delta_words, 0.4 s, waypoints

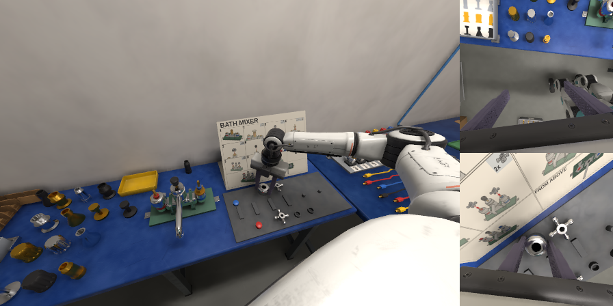R 146 547 409, 0 100 0, 87 0 -49, 49. L -436 260 -48, 0 100 0, 87 0 50, 128. Base. Head -30 40. Camera 571, 0 64 77, 100 0 0

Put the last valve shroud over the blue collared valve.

R left 4 up 15 near 1 tipaway 0 close 2 L right 0 E501500
